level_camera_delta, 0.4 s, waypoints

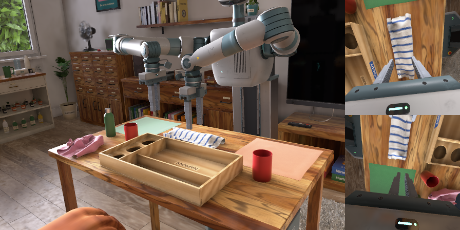R -99 332 1264, -1 100 0, -64 -1 -77, 16. L 70 384 1159, -1 100 0, 64 0 77, 64. Base. Camera 460, -2 28 96, 100 6 0

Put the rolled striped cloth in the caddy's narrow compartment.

R500500500 L492539533500499500500 B500500500
